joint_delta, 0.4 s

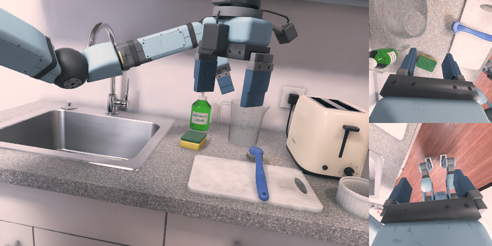R joints 86 14 -81 101 -92 98 -94, 511 23 1168, 0 0 -100, 0 -100 0, 94. L joints 61 27 -36 66 54 -87 -22, 815 319 1114, 36 -24 -90, -65 -75 -6, 58. Torso joints 390. Camera 207 -271 1234, 59 76 -29, 80 -59 10

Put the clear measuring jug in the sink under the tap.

R500499500500500500501500 L582398481270475580415500
